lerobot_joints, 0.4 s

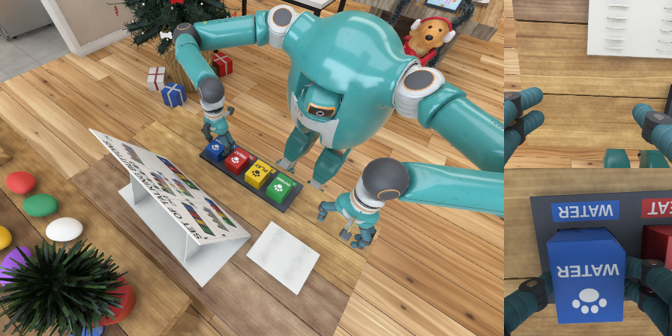R joints 82 63 -60 118 84 -91 -26, 429 -171 53, 0 1 -100, -14 99 1, 52, tips 0 -34 145, 12 35 146, -12 34 147. L joints 82 87 -54 118 -82 91 -30, 426 301 133, 0 0 -100, 13 -99 1, 80, tips 0 49 146, 12 -48 146, -12 -48 147. Torso joints 437. Base. Camera 757 289 711, -43 -39 -82, -70 71 4
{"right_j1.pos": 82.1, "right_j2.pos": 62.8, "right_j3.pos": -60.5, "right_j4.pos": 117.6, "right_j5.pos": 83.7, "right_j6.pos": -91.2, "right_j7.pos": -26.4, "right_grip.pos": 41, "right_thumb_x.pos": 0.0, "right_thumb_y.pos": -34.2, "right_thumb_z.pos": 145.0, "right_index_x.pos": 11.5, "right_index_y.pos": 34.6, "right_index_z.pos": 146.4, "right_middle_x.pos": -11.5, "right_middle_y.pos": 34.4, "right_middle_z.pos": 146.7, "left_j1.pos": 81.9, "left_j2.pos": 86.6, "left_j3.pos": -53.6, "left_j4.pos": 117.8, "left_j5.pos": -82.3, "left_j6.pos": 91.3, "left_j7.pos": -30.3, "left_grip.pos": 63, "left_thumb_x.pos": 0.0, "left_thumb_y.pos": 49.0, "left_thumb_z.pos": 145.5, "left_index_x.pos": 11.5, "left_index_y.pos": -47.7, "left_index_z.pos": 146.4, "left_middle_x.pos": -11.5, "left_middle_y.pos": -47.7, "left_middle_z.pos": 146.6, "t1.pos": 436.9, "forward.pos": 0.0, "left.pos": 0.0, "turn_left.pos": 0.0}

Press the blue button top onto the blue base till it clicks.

{"right_j1.pos": 81.6, "right_j2.pos": 62.5, "right_j3.pos": -62.5, "right_j4.pos": 116.9, "right_j5.pos": 82.4, "right_j6.pos": -89.3, "right_j7.pos": -26.8, "right_grip.pos": 29, "right_thumb_x.pos": 0.0, "right_thumb_y.pos": -1.7, "right_thumb_z.pos": 133.6, "right_index_x.pos": 11.5, "right_index_y.pos": 8.1, "right_index_z.pos": 139.4, "right_middle_x.pos": -11.5, "right_middle_y.pos": 8.0, "right_middle_z.pos": 139.2, "left_j1.pos": 82.0, "left_j2.pos": 86.3, "left_j3.pos": -53.7, "left_j4.pos": 117.5, "left_j5.pos": -82.4, "left_j6.pos": 91.5, "left_j7.pos": -30.4, "left_grip.pos": 63, "left_thumb_x.pos": 0.0, "left_thumb_y.pos": 48.6, "left_thumb_z.pos": 145.5, "left_index_x.pos": 11.5, "left_index_y.pos": -48.4, "left_index_z.pos": 146.4, "left_middle_x.pos": -11.5, "left_middle_y.pos": -48.5, "left_middle_z.pos": 146.5, "t1.pos": 436.6, "forward.pos": 0.1, "left.pos": -0.1, "turn_left.pos": 0.0}
